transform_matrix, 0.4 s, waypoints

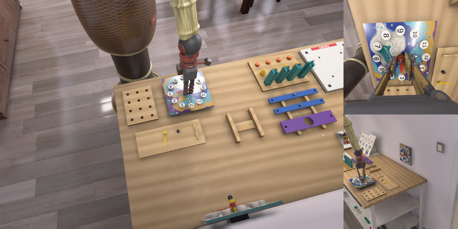R 474 -271 59, 0 0 -100, 55 -84 0, 28. Base. Camera 617 -806 884, -18 41 -89, 94 34 -3
matrix: 0.837 0.547 0.001 0.474 0.547 -0.837 -0.003 -0.271 -0.001 0.003 -1.000 0.059; gripper: 0.028
base: 0.000 0.000 0.000

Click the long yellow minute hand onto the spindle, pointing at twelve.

matrix: 0.820 0.572 0.000 0.473 0.572 -0.820 -0.002 -0.275 -0.001 0.002 -1.000 0.091
